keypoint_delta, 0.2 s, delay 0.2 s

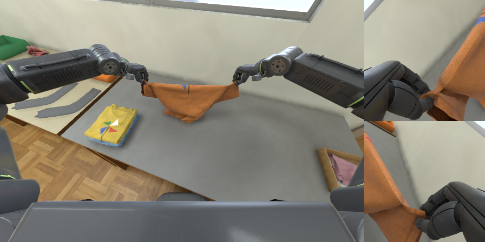R 258 364 477, -7 99 13, -45 -14 88, 0, tips 13 37 102, 18 47 105, 3 46 105, -11 42 102, -24 43 91. L -179 363 483, 7 99 13, -47 14 -87, 0, tips 14 -37 102, 17 -50 106, 4 -48 105, -11 -43 102, -23 -46 92. Base. Head 0 54. Camera 1384, 0 82 58, 100 0 0

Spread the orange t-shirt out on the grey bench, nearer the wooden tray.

R499494500501500500500500500t501512495i499492497m500497499r500501500l500500500 L496494498501500499501501499t501490495i500511496m500503499r500500500l500500500 B500500500
